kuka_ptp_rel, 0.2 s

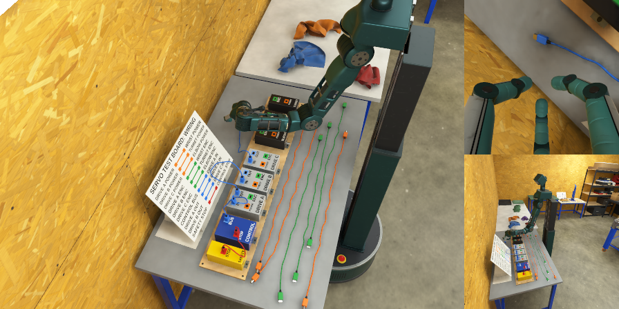R joints -26 17 85 -69 -101 -75, 527 23 138, 40 -38 -84, 1 91 -41, 31, tips 0 -24 153, 21 12 152, -20 12 152. Torso joints 784. Base. Camera 43 1266 1556, 24 -58 -78, -94 -32 -5

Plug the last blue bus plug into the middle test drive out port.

PTP_REL {A1 0.01, A2 0.10, A3 0.55, A4 -0.12, A5 -0.22, A6 -0.63}
GRIP(31.3)
SET_torso({t1 -18.3})
